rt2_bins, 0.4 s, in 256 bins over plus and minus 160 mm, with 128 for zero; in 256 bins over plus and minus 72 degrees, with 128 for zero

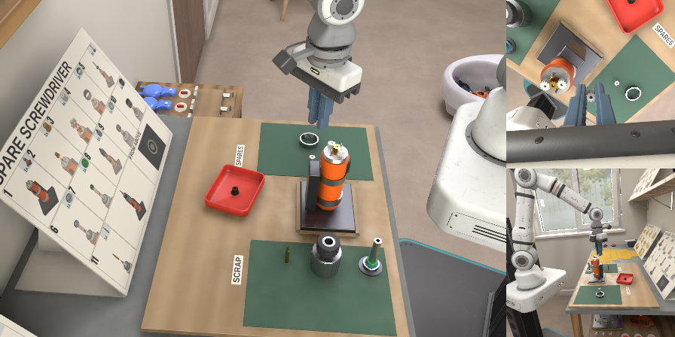R 387 255 204, 1 0 -100, 92 -40 1, 10. Camera 201 911 734, 31 -65 -70, -90 -43 1

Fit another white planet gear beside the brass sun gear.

0 102 156 129 128 128 128 255
